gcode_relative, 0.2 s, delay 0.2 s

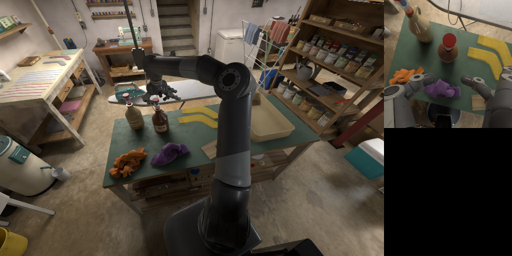R 762 21 369, 35 0 -94, 3 -100 1, 56, tips 0 -41 163, 30 122 159, 0 39 166, -30 123 158. Camera 13 124 899, 63 -28 -73, -40 -92 0

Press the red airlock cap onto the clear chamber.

M2
